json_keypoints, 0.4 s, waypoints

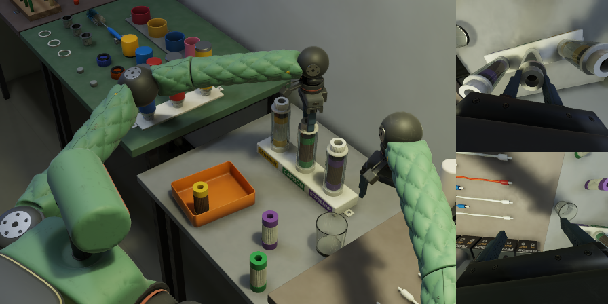R 591 -454 233, 0 0 -100, 0 100 0, 110. L 879 -86 123, 0 0 -100, 72 69 -1, 41. Camera -467 -785 1292, 61 45 -65, 58 -81 -2
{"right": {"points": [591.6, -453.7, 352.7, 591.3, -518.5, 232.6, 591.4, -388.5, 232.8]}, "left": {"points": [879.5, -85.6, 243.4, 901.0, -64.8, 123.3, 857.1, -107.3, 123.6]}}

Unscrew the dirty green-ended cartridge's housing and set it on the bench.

{"right": {"points": [591.8, -453.8, 352.7, 591.4, -518.5, 232.6, 591.4, -388.5, 232.8]}, "left": {"points": [879.8, -86.3, 243.8, 889.4, -63.3, 123.8, 869.6, -109.5, 123.9]}}
